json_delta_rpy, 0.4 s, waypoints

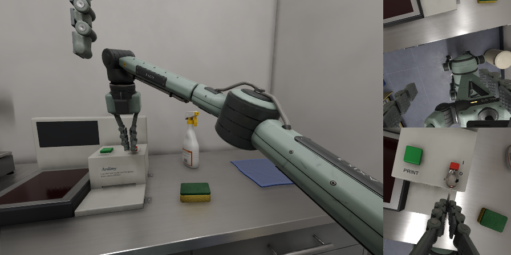R 670 70 177, 26 0 -96, 0 -100 0, 6. L 385 132 360, 0 0 -100, 0 -100 0, 116. Camera 158 -19 304, 97 -20 -15, -21 -98 0

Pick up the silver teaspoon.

{"right": {"position": {"x": 15.2, "y": -0.6, "z": -0.7}, "rotation": {"roll": 0.0, "pitch": -0.5, "yaw": 0.0}, "grip": 0.00}, "left": {"position": {"x": 0.9, "y": -0.1, "z": -0.3}}}
